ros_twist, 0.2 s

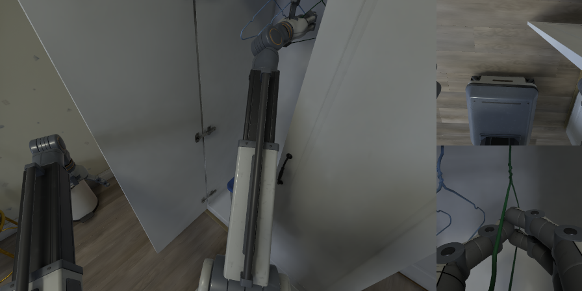R 316 -805 1350, 3 -99 15, -100 -3 -1, 0, tips 0 -4 145, 12 4 147, -12 6 146. L 670 -26 826, 0 0 -100, 0 -100 0, 126, tips 0 75 145, 12 -74 147, -12 -74 147. Camera 19 -63 1437, 52 -55 -65, -73 -68 0

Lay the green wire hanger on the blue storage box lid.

right_twist: {linear: {x: -0.001, y: -0.009, z: 0.043}, angular: {x: -0.10, y: 0.00, z: 0.00}}
right_gripper: {position: 0.000}
right_thumb: {thumb_x: 0.000, thumb_y: 0.016, thumb_z: -0.012}
right_index: {index_x: 0.000, index_y: -0.015, index_z: -0.008}
right_middle: {middle_x: 0.000, middle_y: -0.015, middle_z: -0.003}
left_twist: {linear: {x: 0.000, y: 0.000, z: 0.000}, angular: {x: 0.00, y: 0.00, z: 0.00}}
left_gripper: {position: 0.126}
left_thumb: {thumb_x: 0.000, thumb_y: 0.000, thumb_z: 0.000}
left_index: {index_x: 0.000, index_y: 0.000, index_z: 0.000}
left_middle: {middle_x: 0.000, middle_y: 0.000, middle_z: 0.000}
